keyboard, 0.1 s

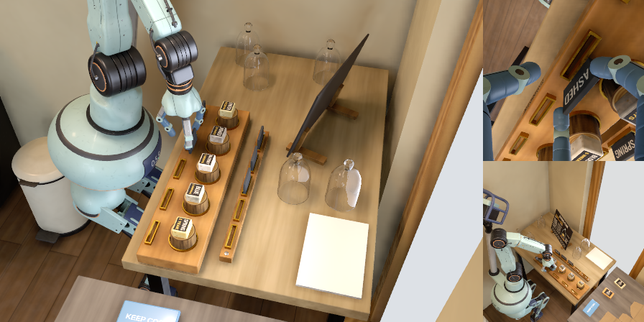R -139 930 985, 0 100 0, 98 0 -22, 56, tips 0 -33 146, 34 17 146, -34 17 146. Base. Camera 1013, 0 72 69, 100 0 0

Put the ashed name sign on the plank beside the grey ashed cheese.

> a1 r3 w3 k1 j1 x15
